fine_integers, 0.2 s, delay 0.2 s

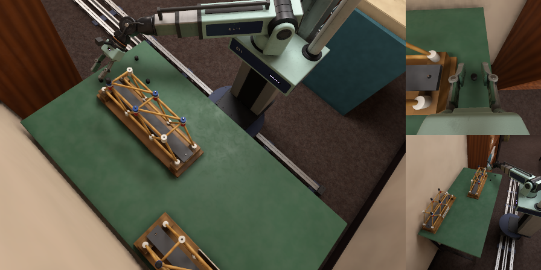R 651 -408 63, 83 0 -56, 0 -100 1, 34. Base. Camera 904 271 1012, -35 -18 -92, -68 72 12
65121,-40797,6286,27676,24,14759,3386,0,0,0

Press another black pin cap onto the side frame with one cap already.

65118,-40940,5749,27696,9,14694,3386,0,12,0
